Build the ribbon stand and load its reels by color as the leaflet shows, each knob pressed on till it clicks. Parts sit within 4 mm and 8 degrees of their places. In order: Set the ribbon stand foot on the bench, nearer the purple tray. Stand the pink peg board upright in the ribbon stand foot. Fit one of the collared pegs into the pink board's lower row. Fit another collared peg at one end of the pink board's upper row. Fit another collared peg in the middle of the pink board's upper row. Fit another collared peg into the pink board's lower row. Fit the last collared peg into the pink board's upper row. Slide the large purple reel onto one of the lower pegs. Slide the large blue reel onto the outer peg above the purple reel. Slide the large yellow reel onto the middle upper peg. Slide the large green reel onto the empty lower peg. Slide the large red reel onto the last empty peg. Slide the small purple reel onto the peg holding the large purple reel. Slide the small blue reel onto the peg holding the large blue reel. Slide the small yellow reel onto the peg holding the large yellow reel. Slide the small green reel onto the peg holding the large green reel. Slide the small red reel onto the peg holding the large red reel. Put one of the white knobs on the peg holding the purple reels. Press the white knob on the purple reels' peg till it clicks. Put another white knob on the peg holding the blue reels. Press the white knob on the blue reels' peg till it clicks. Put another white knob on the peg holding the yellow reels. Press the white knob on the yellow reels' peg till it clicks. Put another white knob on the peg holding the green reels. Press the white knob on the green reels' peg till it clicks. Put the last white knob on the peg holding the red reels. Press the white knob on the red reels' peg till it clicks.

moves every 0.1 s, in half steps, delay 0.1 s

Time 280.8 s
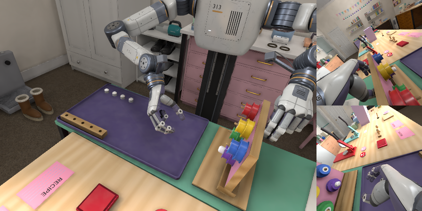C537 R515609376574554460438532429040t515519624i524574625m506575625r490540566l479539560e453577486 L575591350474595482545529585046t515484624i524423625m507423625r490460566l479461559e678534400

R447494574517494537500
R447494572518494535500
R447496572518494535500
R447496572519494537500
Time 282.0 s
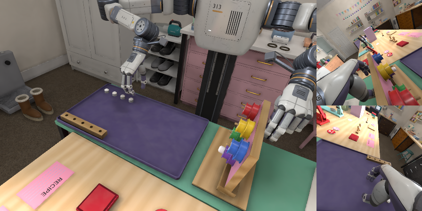C537 R480608422514599493430505429040t515519624i524574625m506575625r490540566l479539560e442556511 L575591350474595482545529585046t515484624i524423626m507423625r490460566l479461559e678534400

R476536536510498518500
R490536517
R499522504 Li500500499
R500508500
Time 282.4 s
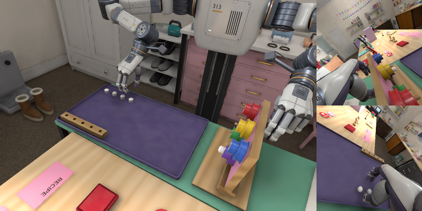C537 R474614430501600500431500428040t515519624i524574625m506575625r490540566l479539560e442556516 L575591350474595482545529585046t515484624i524423626m507423625r490460566l479461559e678534400

hold
hold
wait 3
R500516500500498502500t500505500i500496500m500495500 Li500499500
R500532500
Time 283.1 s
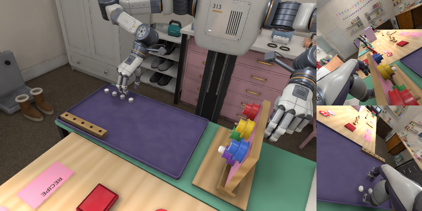C537 R474615430501600500431501428040t515519624i524574625m506575625r490540566l479539560e442557516 L575591350474595482545529585046t515484624i524423625m507423625r490460566l479461559e678534400

R500538502i500496500m500495500e501508496
R500534500t500501500i499500500m500499500e500506498
R500530500t501505499i500498500m500497499r500500499l500500499e501506496
R500528502t500501500i500500501m500499500r499500500l500499500
